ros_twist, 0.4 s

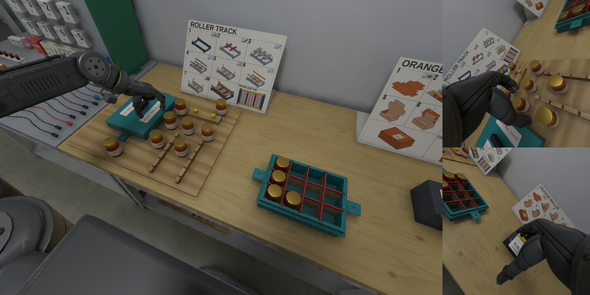R 356 -427 241, 0 0 -100, 97 25 0, 81, tips 13 -10 103, 18 89 104, 3 90 105, -11 90 102, -24 88 86. L 474 414 165, 0 0 -100, -84 55 0, 57, tips 13 -4 105, 20 -74 105, 5 -74 106, -8 -34 55, -18 -33 50. Base. Head 23 52. Camera 121 21 585, 57 24 -79, 39 -92 -1

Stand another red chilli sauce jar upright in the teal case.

right_twist: {linear: {x: -0.001, y: 0.010, z: 0.004}, angular: {x: 0.00, y: 0.00, z: 0.00}}
right_gripper: {position: 0.081}
right_thumb: {thumb_x: 0.000, thumb_y: 0.000, thumb_z: 0.000}
right_index: {index_x: 0.000, index_y: 0.000, index_z: 0.000}
right_middle: {middle_x: 0.000, middle_y: 0.000, middle_z: 0.000}
right_ring: {ring_x: 0.000, ring_y: 0.000, ring_z: 0.000}
right_little: {little_x: 0.000, little_y: 0.000, little_z: 0.000}
left_twist: {linear: {x: -0.001, y: 0.010, z: -0.004}, angular: {x: -0.01, y: 0.00, z: 0.00}}
left_gripper: {position: 0.058}
left_thumb: {thumb_x: 0.000, thumb_y: 0.000, thumb_z: 0.000}
left_index: {index_x: 0.000, index_y: 0.000, index_z: 0.000}
left_middle: {middle_x: 0.000, middle_y: 0.000, middle_z: 0.000}
left_ring: {ring_x: 0.000, ring_y: 0.000, ring_z: 0.000}
left_little: {little_x: 0.000, little_y: 0.000, little_z: 0.000}
cmd_vel: {linear: {x: -0.001, y: 0.001}, angular: {z: 0.002}}
head: {pan: 0.00, tilt: 0.00}
